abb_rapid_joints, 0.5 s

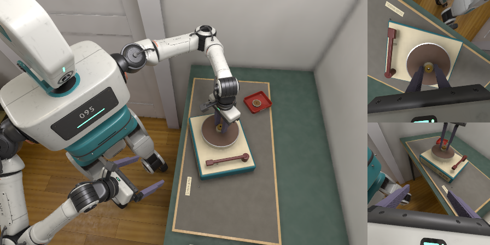R joints 45 33 -50 127 -102 76 -17, 328 35 167, -4 71 -71, 100 6 0, 128. L joints 49 76 -44 116 -96 99 -65, 379 382 133, 0 0 -100, -98 19 0, 36. Torso joints 369. Base. Camera 642 -14 963, -40 31 -86, 68 73 -6
T_ROB_R: MoveAbsJ [44.7,33.2,-49.7,127.3,-101.5,76.2,-17.2], vmax, fine, tool0;
T_ROB_R: g_MoveTo 127.8;
T_ROB_L: MoveAbsJ [49.3,76.0,-44.5,116.0,-95.9,99.1,-65.1], vmax, fine, tool0;
T_ROB_L: g_MoveTo 36.0;
Set_torso [368.6];
Set_base [0.0,0.0,0.0];

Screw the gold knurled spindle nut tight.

T_ROB_R: MoveAbsJ [45.0,33.1,-49.6,127.3,-101.3,76.4,-16.9], vmax, fine, tool0;
T_ROB_L: MoveAbsJ [52.4,76.4,-47.5,115.8,-95.1,98.8,-3.0], vmax, fine, tool0;
Set_torso [366.5];
Set_base [-0.2,0.0,0.0];
